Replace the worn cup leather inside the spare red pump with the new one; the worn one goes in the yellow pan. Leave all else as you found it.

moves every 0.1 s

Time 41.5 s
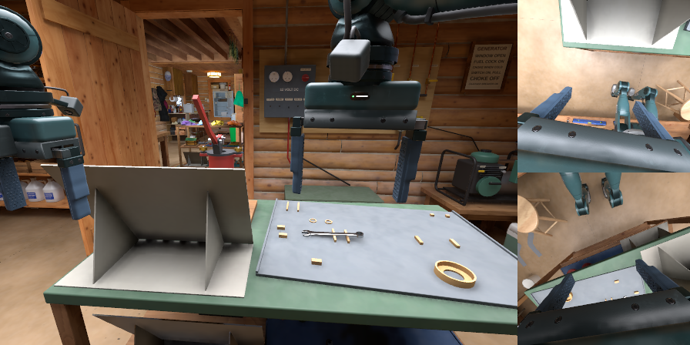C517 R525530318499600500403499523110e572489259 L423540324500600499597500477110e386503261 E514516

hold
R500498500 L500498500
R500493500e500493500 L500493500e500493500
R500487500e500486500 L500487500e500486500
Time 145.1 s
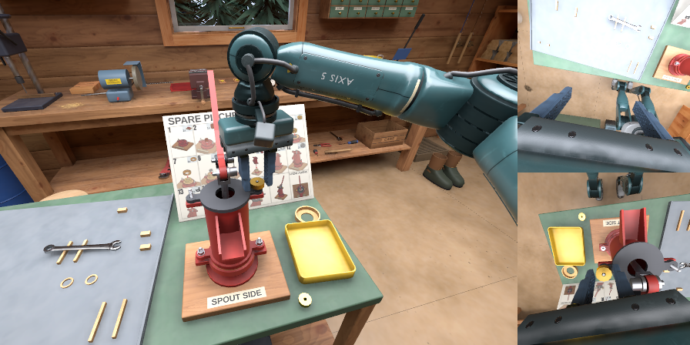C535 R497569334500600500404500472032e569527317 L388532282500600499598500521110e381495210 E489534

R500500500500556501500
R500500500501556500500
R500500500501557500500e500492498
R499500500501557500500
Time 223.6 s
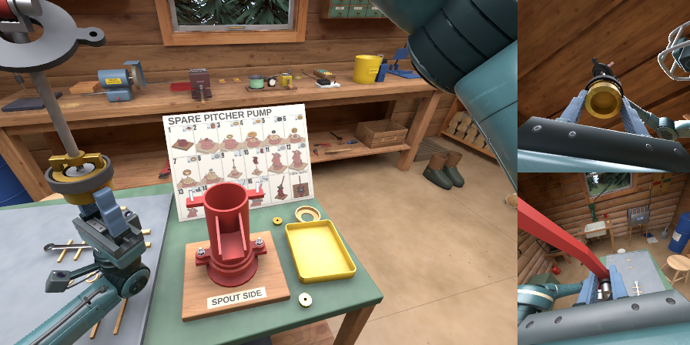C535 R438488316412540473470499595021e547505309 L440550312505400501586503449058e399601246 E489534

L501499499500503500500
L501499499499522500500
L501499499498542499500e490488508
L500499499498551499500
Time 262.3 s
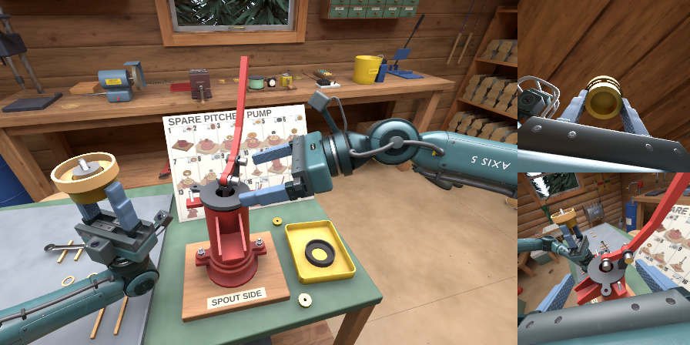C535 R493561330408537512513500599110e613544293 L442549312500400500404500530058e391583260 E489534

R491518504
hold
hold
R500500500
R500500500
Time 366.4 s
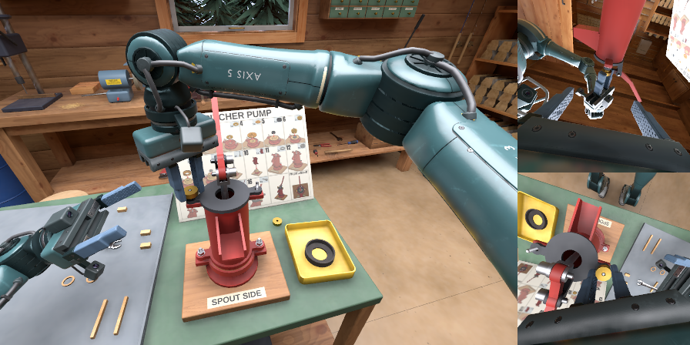C535 R467569328500600500429500430026e541522316 L444570322590459518480500598104e388595238 E489534

hold
R500500500
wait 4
R500500500500522500500
R500500500500544500500
R500500500500553500500
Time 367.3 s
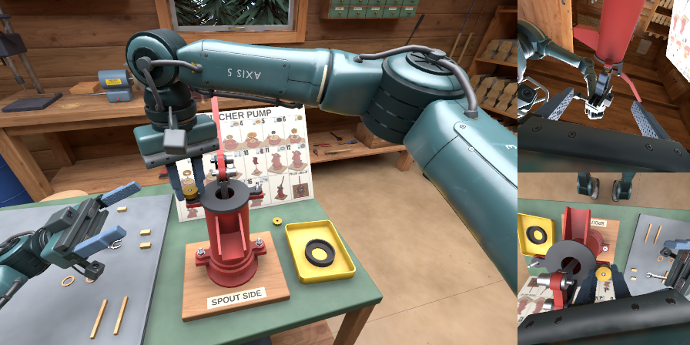C535 R467569328500600500411500455026e541521316 L444570322590459518480500598104e388595238 E489534

R500500500501554500500
R500500500501554500500
R499500500501554500500
R499500500501554500500e500489496
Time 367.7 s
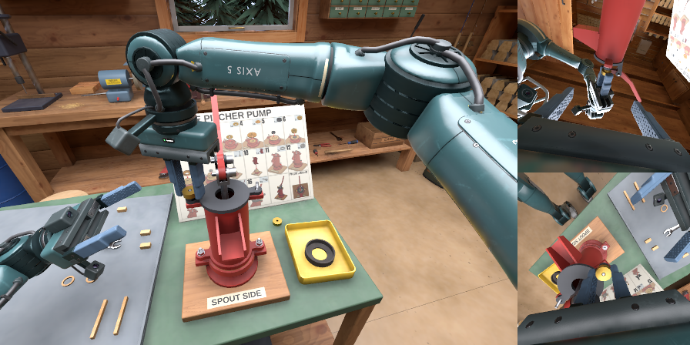C535 R467569328500600500405500532026e541519315 L444570322590459518480500598104e388595238 E489534

R499500500501554501500
R499500500501554500500
R499500500500555501500
R499500500501554501500
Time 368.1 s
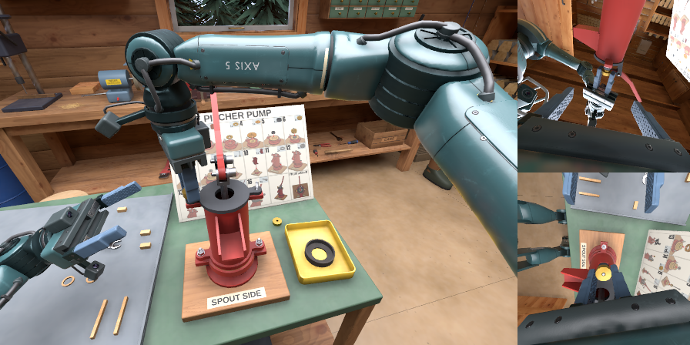C535 R467569328500600500457500590026e541515313 L444570322590459518480500598104e388595238 E489534

R499500500501554500500
R499500500501554500500e498489495
R499500500501554500500
R499500500501554500500
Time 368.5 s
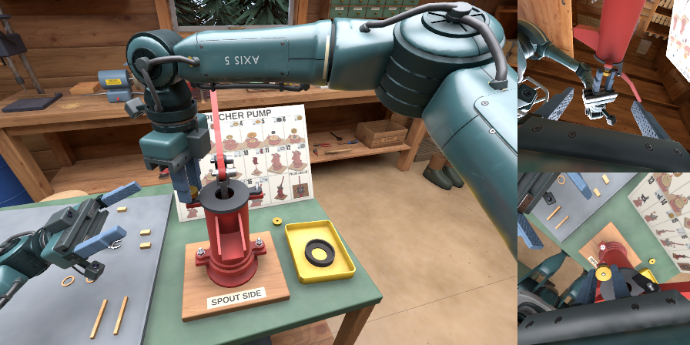C535 R467569328500600499535501594026e541511312 L444570322590459518480500598104e388595238 E489534

R499501501501555500500
R499501501501555500500
R499501501501554500500e497487493
R499501501501554500500
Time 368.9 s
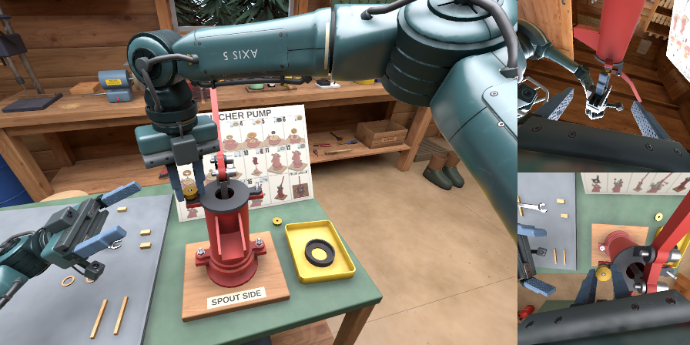C535 R467569328499600499592501540026e540507310 L444570322590459518480500598104e388595238 E489534

R499501501501554499500
R499501501501554499500
R499501501501554500500
R499501500501554500500
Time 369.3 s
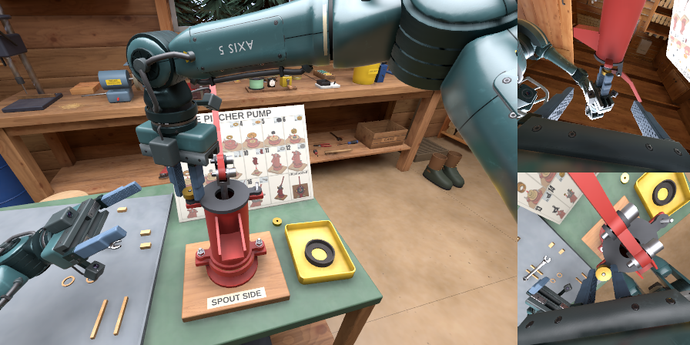C535 R467569328499600499596500472026e539502307 L444570322590459518480500598104e388595238 E489534

R499501500501554499500
R499501500500554500500e492487488
R499501500500551500500
R500501500500532500500
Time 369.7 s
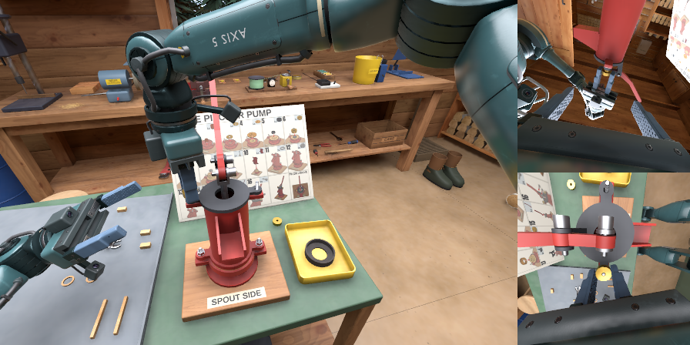C535 R467569328500600500539500408026e536497302 L444570322590459518480500598104e388595238 E489534

R500501500500512500500
hold
hold
R500501500500499500510
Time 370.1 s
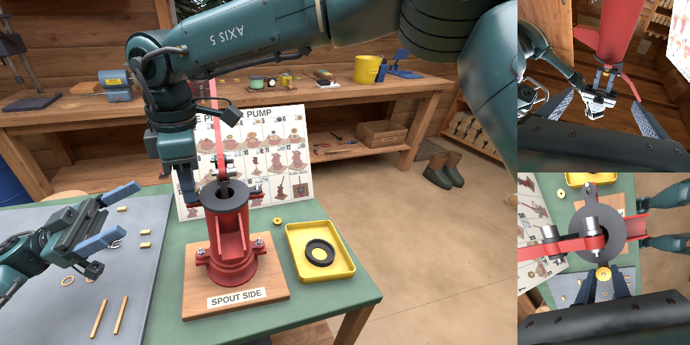C535 R467569328500600500529500404026e536496301 L444570322590459518480500598104e388595238 E489534

R500501500500500500507
R500501500500500500500
hold
R500500500500496500500
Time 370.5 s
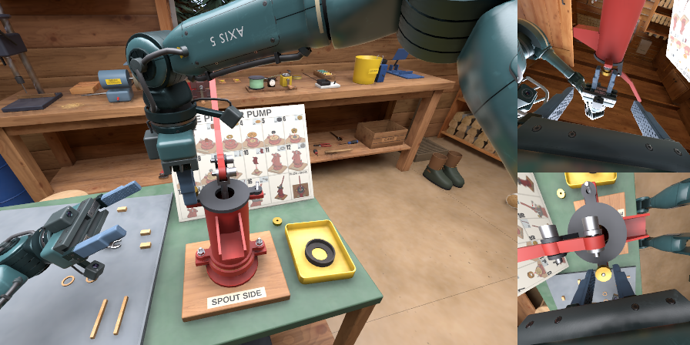C535 R467569328500600500529500404033e536496301 L444570322590459518480500598104e388595238 E489534

R500500500500477500500
R500499500500456500500
R500499500500445500500
R500500500500443500500
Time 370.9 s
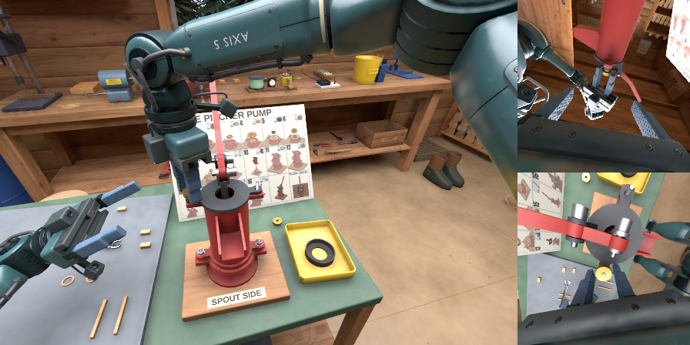C535 R467569328500600500574500433033e538499304 L444570322590459518480500598104e388595238 E489534

R500501500500444500500
R500500501499444500500
R500500501499444500500
R500500500500443500500
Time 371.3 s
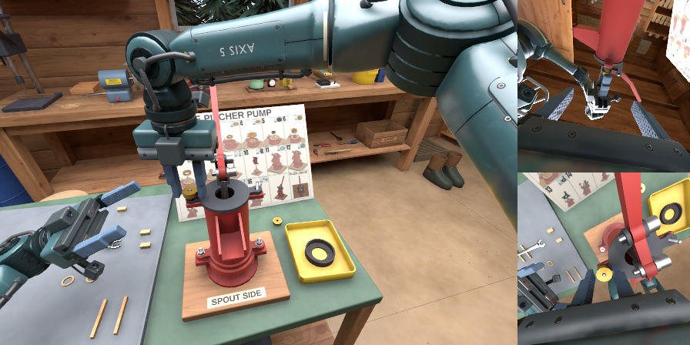C535 R467569328500600499600500509033e540505309 L444570322590459518480500598104e388595238 E489534

R500500500500443500500e503508505
R500500500500444500500
R500500500500444500500
R500501500500444500500
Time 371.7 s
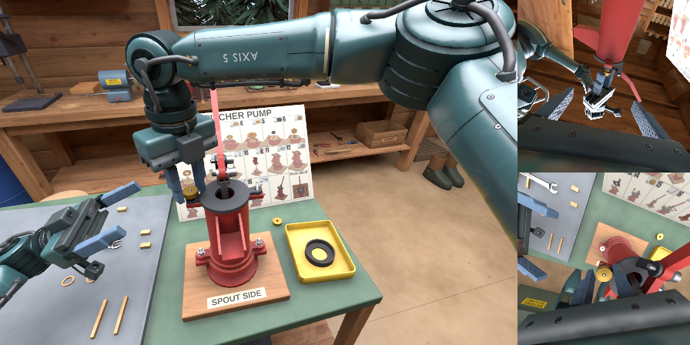C535 R467569328500600500560500580033e541510311 L444570322590459518480500598104e388595238 E489534

R500500500499444500500
R500500500499444500500
R500500500500443500500
R500501500500443500500e500507503
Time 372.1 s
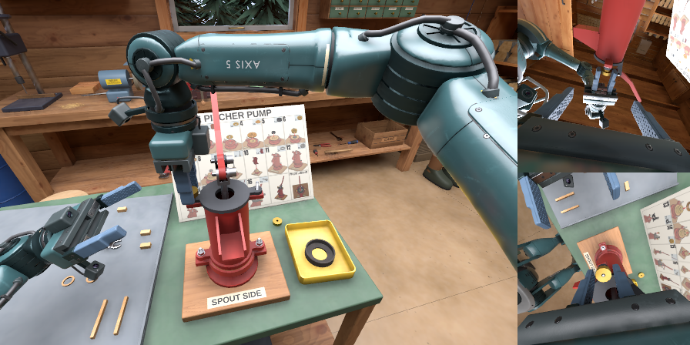C535 R467569328499600500481500598033e541515313 L444570322590459518480500598104e388595238 E489534

R500500500500444500500
R500500500500444500500
R500500500500443500500
R500500500499443499500
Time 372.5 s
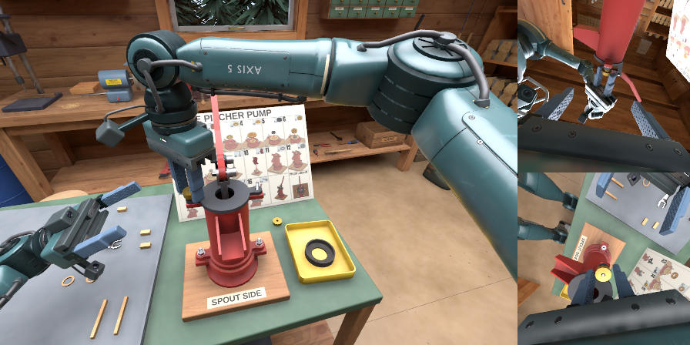C535 R467569328499600500421499561033e542518315 L444570322590459518480500598104e388595238 E489534

R500500500500444499500
R500500500500444500500
R500500500500444500500e500503501
R500500500499443500500
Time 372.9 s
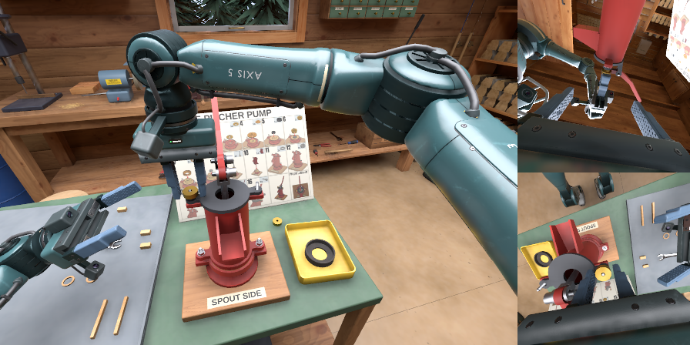C535 R467569328499600500404499472033e541521315 L444570322590459518480500598104e388595237 E489534

R500500500499443499500
R500501500500448499500
R500500500500467500500
R500500500500487500500
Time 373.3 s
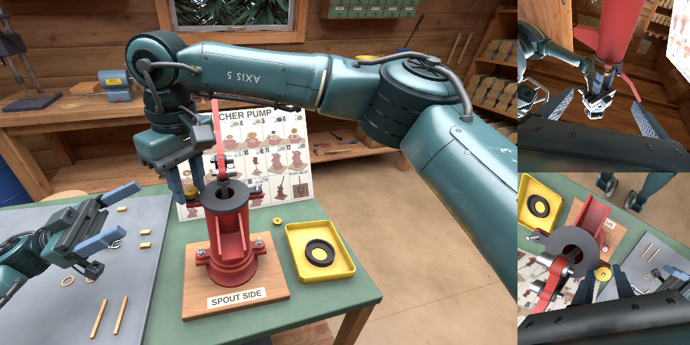C535 R467569328500600500444500417033e541523316 L444570322590459518480500598104e388595238 E489534

hold
hold
hold
R500500500500501500488
hold
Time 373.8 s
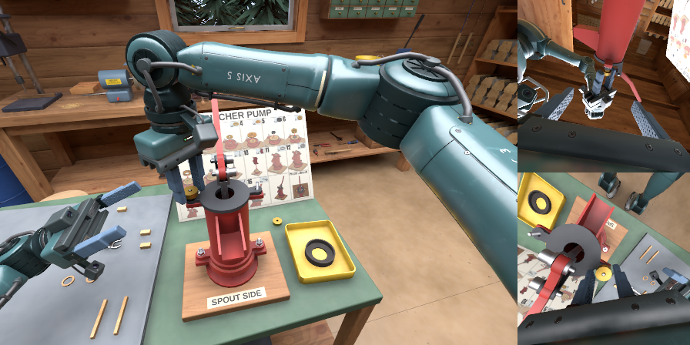C535 R467569328500600500446500416029e541523316 L444570322590459518480500598104e388595238 E489534

R500500500500500500500
hold
R500500500500512500500
R500500500500535500500
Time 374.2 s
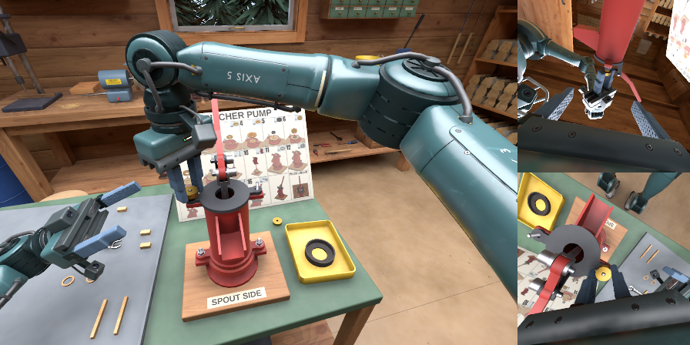C535 R467569328500600500441500420025e541523316 L444570322590459518480500598104e388595238 E489534

R500500500500551500500
R500500500501556500500
R500500500501556500500e502490497
R500500500501556500500
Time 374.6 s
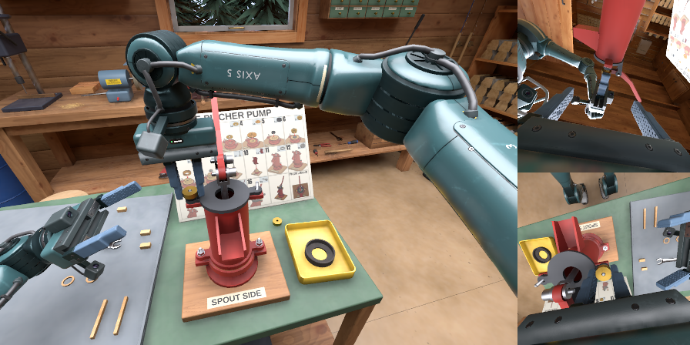C535 R467569328500600500401500485025e541520315 L444570322590459518480500598104e388595237 E489534

R500500500500557500500
R499500500500557501500
R499500499501557501500
R499500500501557500500
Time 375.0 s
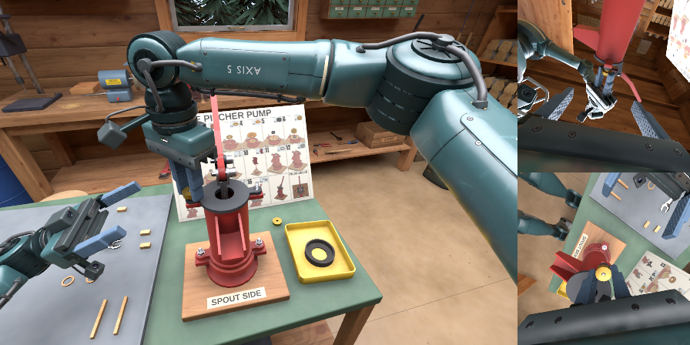C535 R467569328500600500423500564025e541517314 L444570322590459518480500598104e388595237 E489534

R499500500501556500500
R499500500501556501500e499489496
R498500500501557501500
R498500500501557500500
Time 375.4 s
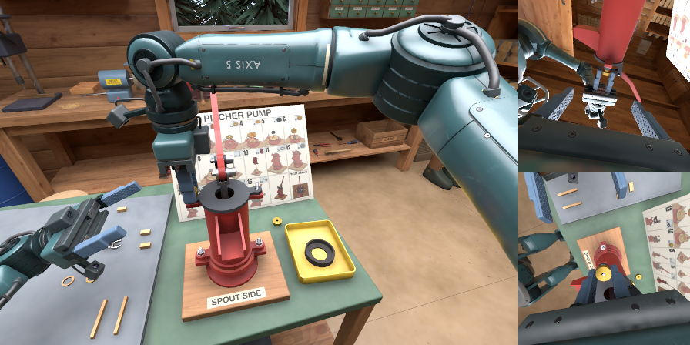C535 R468569328500600500495500600025e541513313 L444570322590459518480500598104e388595238 E489534

R498500500501556500500
R498500500501557500500
R498500501501557501500e498487494
R498501501501557500500
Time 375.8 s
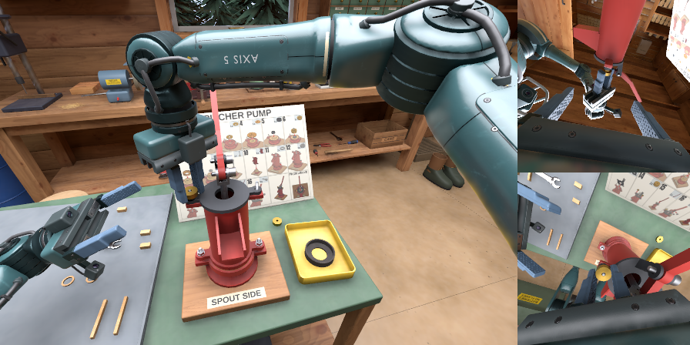C535 R467569328500600499571501570025e541509311 L444570322590459518480500598104e388595238 E489534

R499501501501556500500
R499501501501556500500
R499501501501557500500
R499501501501557500500
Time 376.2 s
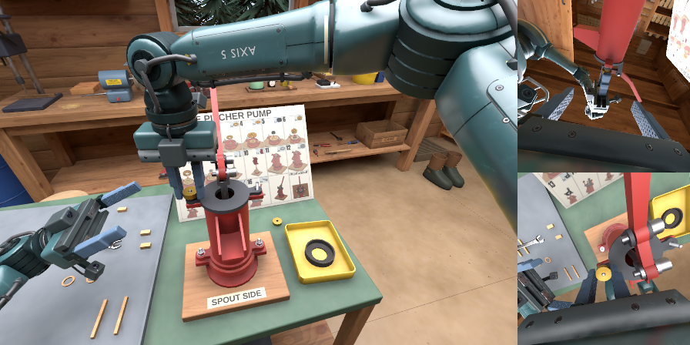C535 R467569328500600499600500495025e540505308 L444570322590459518480500598104e388595238 E489534

R499501501501557500500e494486490
R499501501501556500500
R499501501500556500500
R500501500500557500500
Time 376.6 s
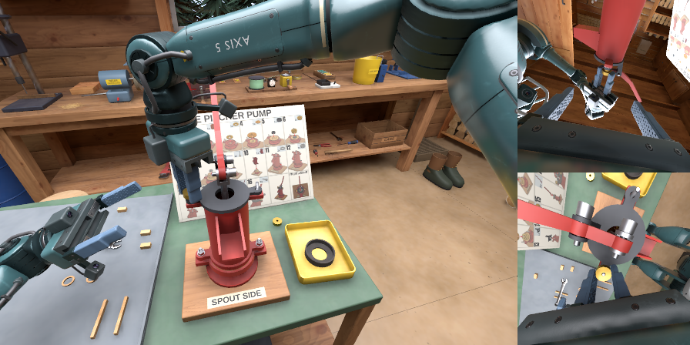C535 R467569328500600500571500430025e537499304 L444570322590459518480500598104e388595238 E489534

R500501500501544500500
R500501500500522499500
R500501500500506500500
hold
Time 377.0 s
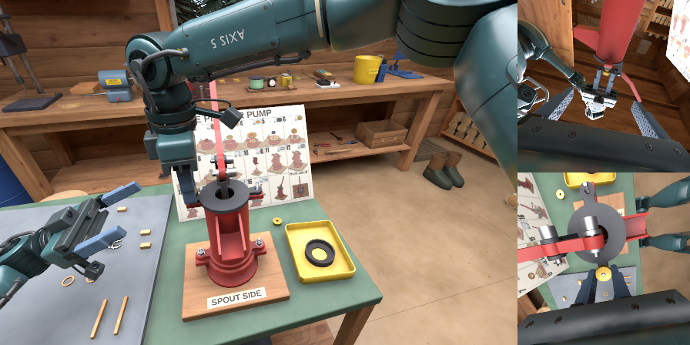C535 R467569328500600500527500404025e536497302 L444570322590459518480500598104e388595238 E489534

hold
R500501500500500500510
R500501500500500500507
hold
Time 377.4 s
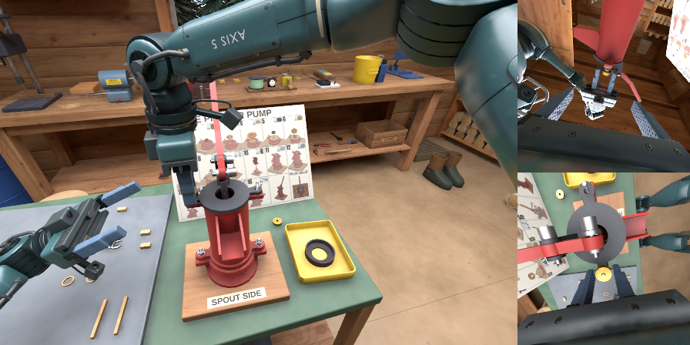C535 R467570328500600500527500404032e536497302 L444570322590459518480500598104e388595238 E489534

hold
R500499500500496500500
R500499500500476500500
R500500500500455500500
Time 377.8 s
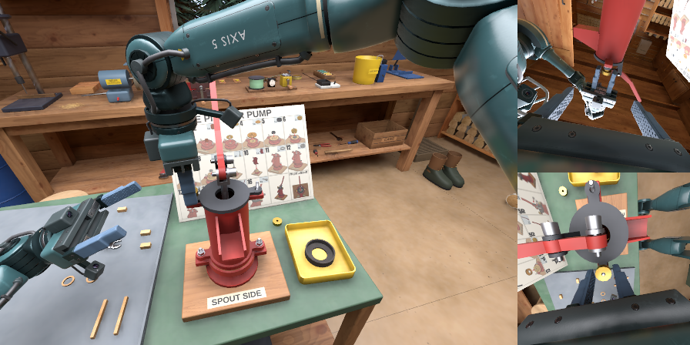C535 R467569328499600500540500409032e537498303 L444570322590459518480500598104e388595238 E489534

R500501500500446500500
R500500500500444500500
R500500500500443500500
R500500500500444500500e503510507
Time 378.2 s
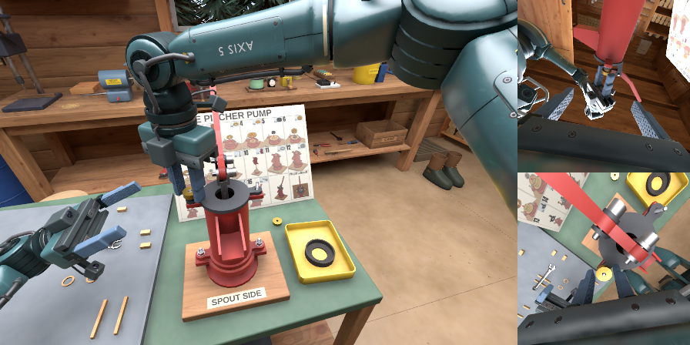C535 R467569328499600500594501467032e539503307 L444570322590459518480500598104e388595238 E489534

R500500501500444500500
R500500501500443500500
R500500500499443499500
R500500500500444499500
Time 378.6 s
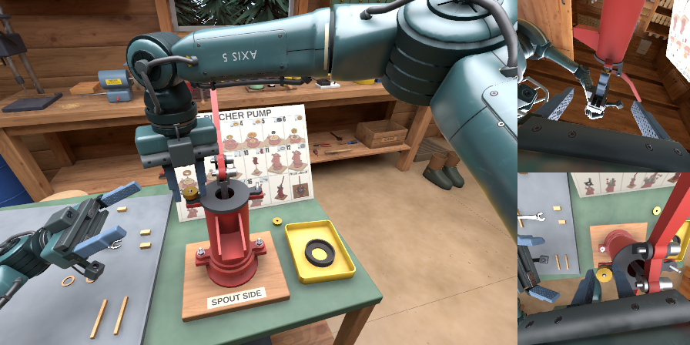C535 R467569328500600500588500548032e540508310 L444570322590459518480500598104e388595237 E489534

R500500500500444500500
R501500500499444500500
R501500500499444500500e502508504
R500500500500443500500
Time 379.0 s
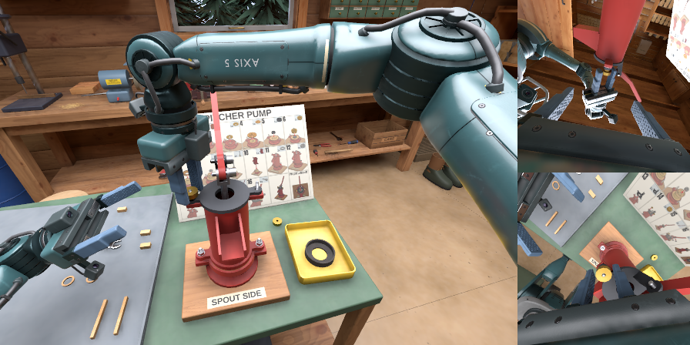C535 R467569328500600500524500597032e541513312 L444570322590459518480500598104e388595237 E489534

R500500500500443500500
R500501500499443500500
R500500500499444500500
R499500500500444500500
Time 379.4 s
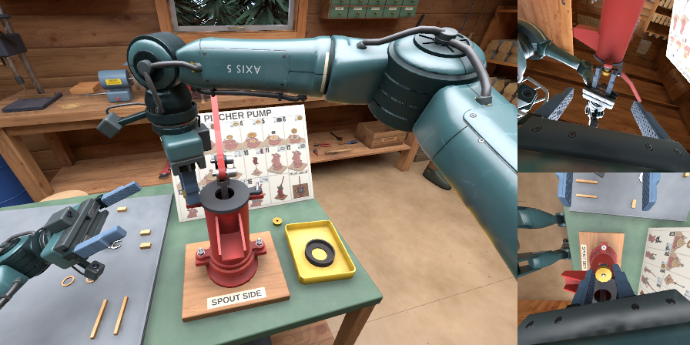C535 R467569328500600500444500583032e542517314 L444570322590459518480500598104e388595237 E489534

R500500500500443500500e500505502
R500500500500443500500
R500500500500444500500
R500501500499444499500
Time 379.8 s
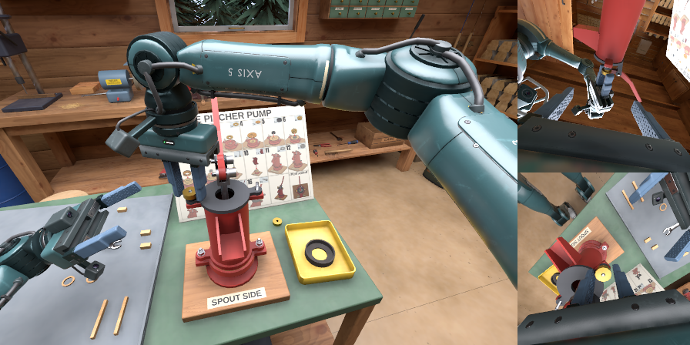C535 R467569328499600500401499514032e542520315 L444571322590459518480500598104e388595238 E489534

R500500501499443499500
R500500500500443500500
R500500500500444500500
R500500500500448500500
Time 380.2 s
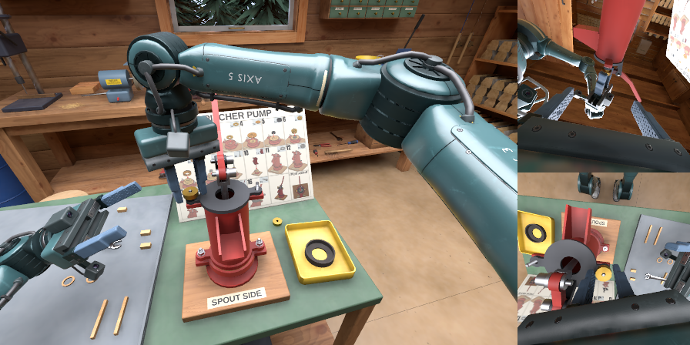C535 R467569328500600500423500436032e541523316 L444571322590459518480500598104e388595238 E489534

R500500500500467500500
R500500500500487500500
R500500500
hold
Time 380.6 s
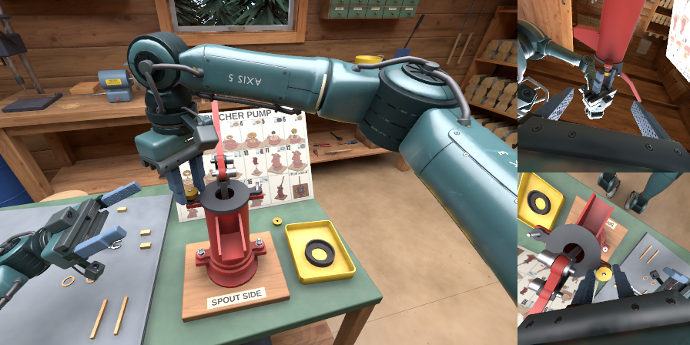C535 R467569328499600500446500416032e541524316 L444571322590459518480500598104e388595238 E489534

hold
R500500500500501500489
hold
hold
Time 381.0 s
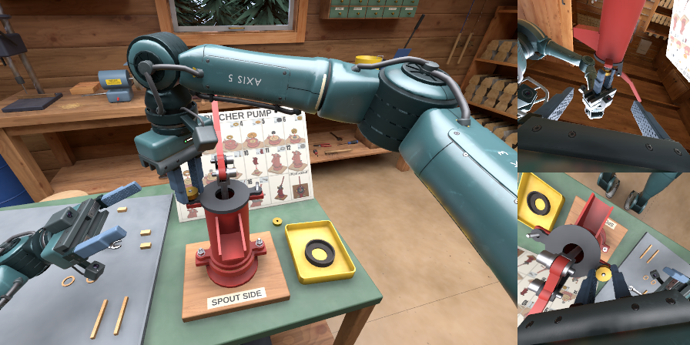C535 R467570328499600500445500417026e541524316 L444571322590459518480500598104e388595238 E489534

hold
R500500500500512500500
R500500500500534500500e500493498
R500500500500551500500
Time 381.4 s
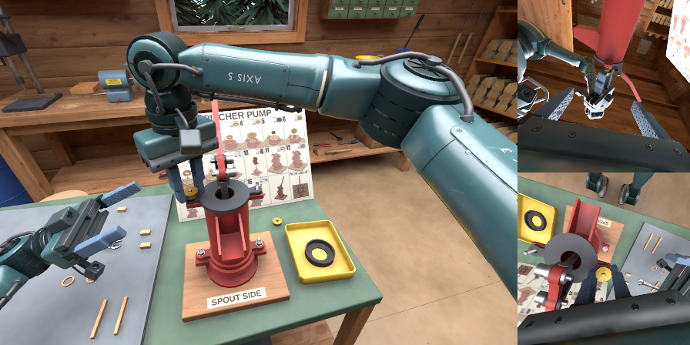C535 R467569328500600500421500439026e541523316 L444570322590459518480500598104e388595238 E489534

R500500500500556500500
R500500500500556500500
R500500500501557500500
R500500500501557500500
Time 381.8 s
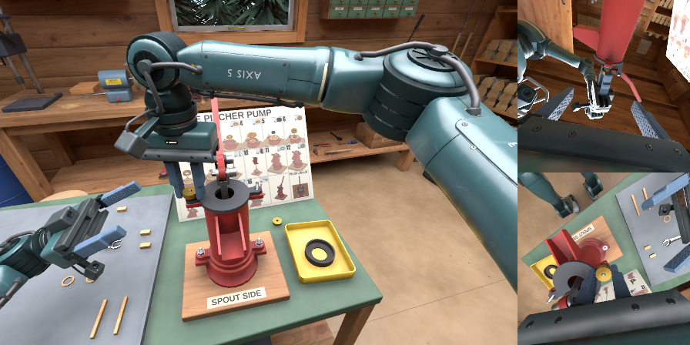C535 R467569328500600500402500518026e541520315 L444570322590459518480500598104e388595238 E489534

R499500500500556500500e499491497
R499500500500557500500
R499500500501557500500
R499500500501556500500
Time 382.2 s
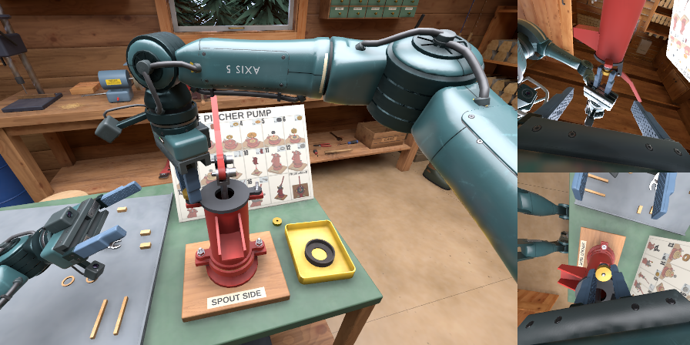C535 R467569328500600500447500585026e541517314 L444570322590459518480500598104e388595238 E489534

R499500500501556501500
R499500500501557501500e500489496
R499500500501557501500
R499500500500556500500
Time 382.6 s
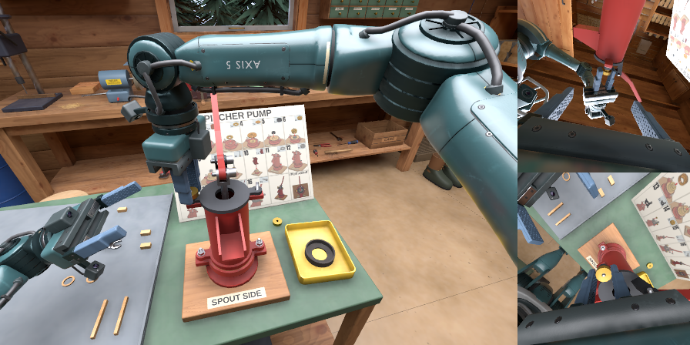C535 R467570328500600500527500596025e541513313 L444570322590459518480500598104e388595238 E489534

R499500500500557500500
R499500500501557500500
R499500500501556500500e497487493
R499500500501556500500
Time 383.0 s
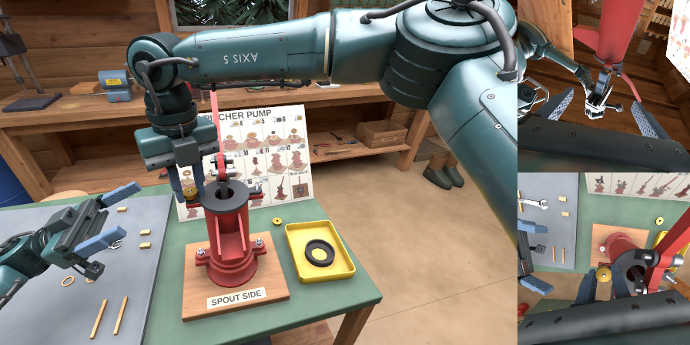C535 R467570328500600500590501545025e541509310 L444570322590459518480500598104e388595238 E489534

R499500500500557500500
R499500500500557500500
R499500500500557500500
R499500500501556500500
